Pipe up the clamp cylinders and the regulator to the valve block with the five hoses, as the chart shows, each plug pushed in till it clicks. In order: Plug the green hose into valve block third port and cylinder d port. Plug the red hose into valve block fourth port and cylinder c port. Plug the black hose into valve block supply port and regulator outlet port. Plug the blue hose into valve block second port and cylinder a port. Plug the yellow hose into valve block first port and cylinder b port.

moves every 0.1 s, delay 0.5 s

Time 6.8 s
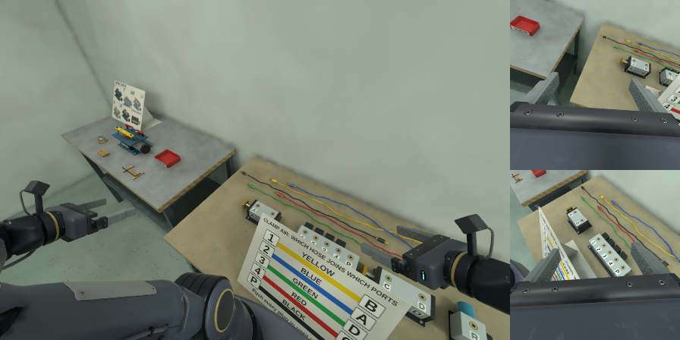C543 R574609307465559573592505540110e575538196 L404611332537552577592488464110e440543249

R507507503496499497460 L512507509499505506460
R510512504495498495460 L519511514498507508460
R512516505493497493500 L524514519497509511460
R516517506491497492460 L527516522497511513460
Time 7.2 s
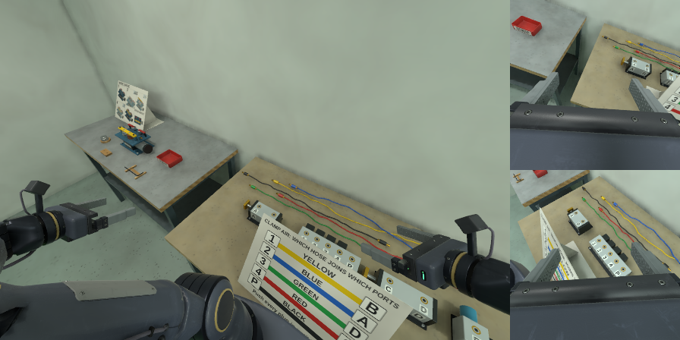C543 R575608307465559573592505540110e576538198 L404611332537552577592488464110e441543250

R516518507491496492460 L529517523497511514460
R516519506491496492460 L529517523497511514460
R516518506491497492472 L528517522497511514467
R515517506491496492500 L528516522497511514500
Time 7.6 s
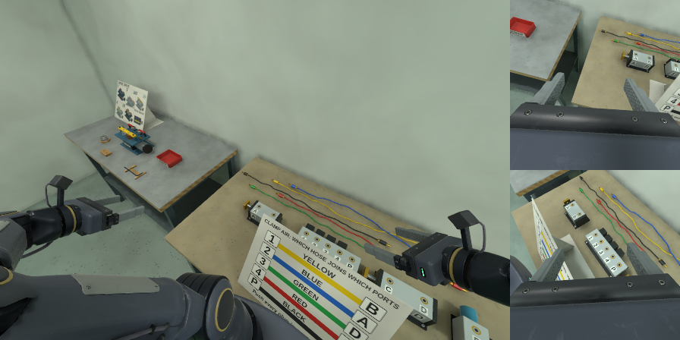C543 R578613309468567567590501543083e579538203 L412615338538559571589498455078e442541254

R515518506491496492500 L529517522497512514500
R515518506491497492500 L529516522497512513500
R515517506490497492500 L529516522497511514500
R515516506491496492500 L529516522497511514500
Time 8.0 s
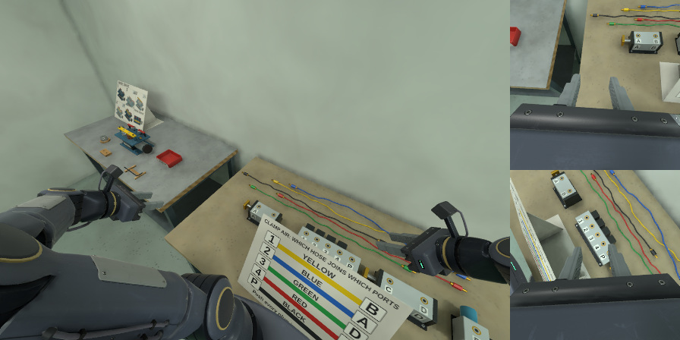C543 R585622312473579555588497548026e583538213 L424623349536570562579513440030e443539260

R516517506491496492500 L528515521497511514500
R515517506491496492500 L528515521497511514500
R515516506491497492500 L528515522497511513500
R515516506491497492500 L528515522497512513500
